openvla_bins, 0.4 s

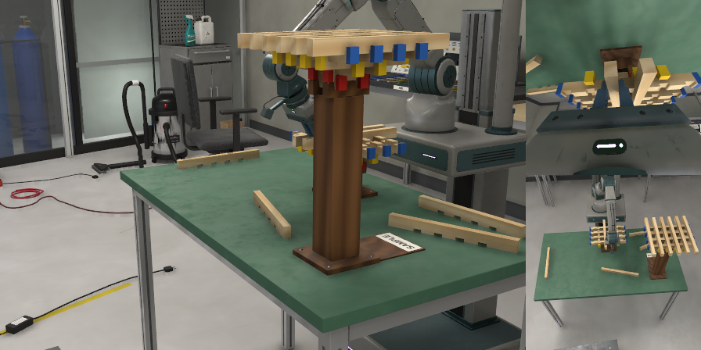R 142 -91 1663, 45 77 45, -48 -22 85, 18. Base. Camera 1293, -1 -97 -26

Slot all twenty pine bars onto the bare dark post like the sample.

128 129 128 128 128 128 92 128 128 128
